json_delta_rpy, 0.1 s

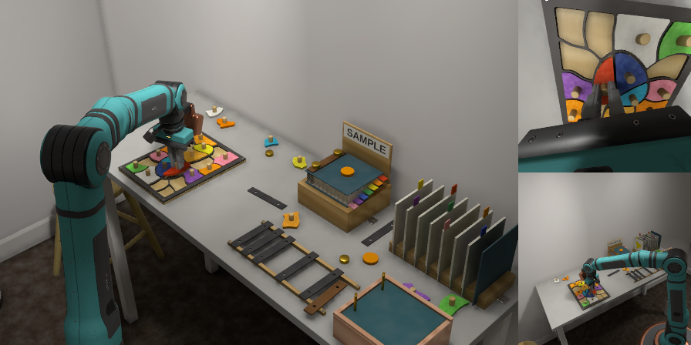R 596 352 42, 0 0 -100, -27 96 0, 12. Base. Camera -379 -1063 1212, 55 60 -58, 72 -70 -4

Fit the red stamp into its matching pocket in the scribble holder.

{"arm": {"position": {"x": -0.6, "y": 0.4, "z": -2.1}, "grip": 0.00}}
